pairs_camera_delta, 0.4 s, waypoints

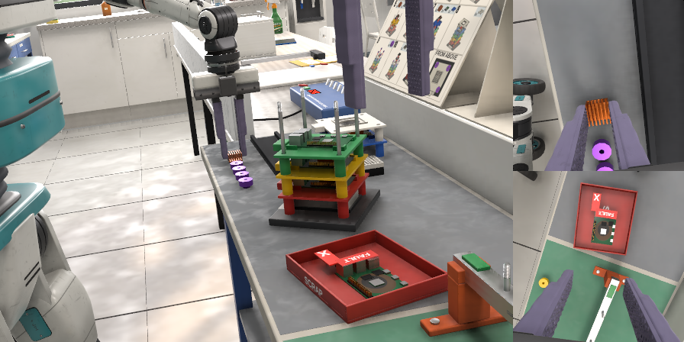R 131 -82 637, 11 95 31, 92 -21 33, 64. L -47 -42 1307, 11 95 31, 98 -15 14, 27. Base. Camera 379, -11 -95 -30

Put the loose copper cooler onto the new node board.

R: position x=+0 y=+0 z=+0 | L: position x=+37 y=-84 z=-127 rotation rx=-1.6 ry=-16.3 rz=-5.2 grip=-27 | base forward=+0 left=+0 turn_left=+0.0
